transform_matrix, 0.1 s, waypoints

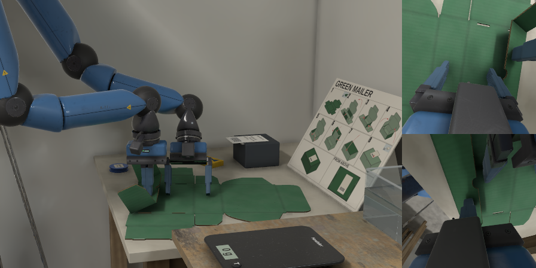R 431 -53 888, 1 0 -100, 99 -12 1, 0. L 535 -9 870, -6 -50 -86, -99 12 0, 91. Base. Camera 397 -1513 1379, 11 97 -23, 99 -11 0
right matrix: 0.117 0.993 0.010 0.431 0.993 -0.117 0.000 -0.053 0.001 0.010 -1.000 0.888; gripper: 0.000
left matrix: -0.104 -0.993 -0.060 0.535 -0.857 0.120 -0.501 -0.009 0.504 -0.001 -0.863 0.870; gripper: 0.091
base: 0.000 0.000 0.000

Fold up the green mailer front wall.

right matrix: 0.134 0.991 -0.004 0.393 0.991 -0.134 -0.003 -0.059 -0.004 -0.004 -1.000 0.915; gripper: 0.040
left matrix: -0.098 -0.994 -0.057 0.532 -0.860 0.113 -0.497 -0.010 0.501 0.001 -0.866 0.858; gripper: 0.094
base: 0.001 0.000 0.000
